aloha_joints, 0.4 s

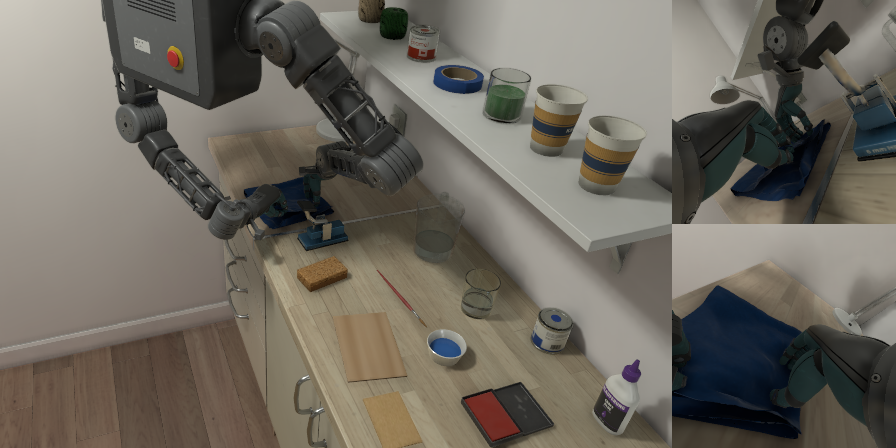R joints 11 50 -66 109 27 -32 9, 312 -110 17, -2 2 -100, 57 82 0, 43, tips 15 18 124, 21 76 126, 4 76 125, -13 76 122. L joints -7 -1 -91 68 -84 -95 112, 184 -105 41, 66 6 -75, -74 -8 -66, 0, tips 15 -40 125, 23 -50 125, 4 -48 125, -13 -47 122. Torso joints 583. Base. Camera -846 -1006 958, 67 47 -57, 60 -80 6
[-0.122, -0.025, -1.589, 1.195, -1.460, -1.650, 1.949, 0.00, 0.015, -0.040, 0.125, 0.023, -0.050, 0.125, 0.004, -0.048, 0.125, -0.013, -0.047, 0.122, 0.200, 0.866, -1.159, 1.909, 0.469, -0.557, 0.152, 0.45, 0.015, 0.018, 0.124, 0.021, 0.076, 0.126, 0.004, 0.076, 0.125, -0.013, 0.076, 0.122, 0.583, 0.000, 0.000, 0.000]

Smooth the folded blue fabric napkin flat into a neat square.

[-0.143, -0.053, -1.573, 1.181, -1.441, -1.658, 1.946, 0.01, 0.016, -0.054, 0.120, 0.020, -0.040, 0.121, 0.005, -0.045, 0.124, -0.013, -0.047, 0.122, 0.201, 0.865, -1.159, 1.908, 0.469, -0.557, 0.152, 0.45, 0.015, 0.018, 0.124, 0.021, 0.075, 0.126, 0.004, 0.076, 0.125, -0.013, 0.076, 0.122, 0.583, 0.000, 0.000, 0.000]
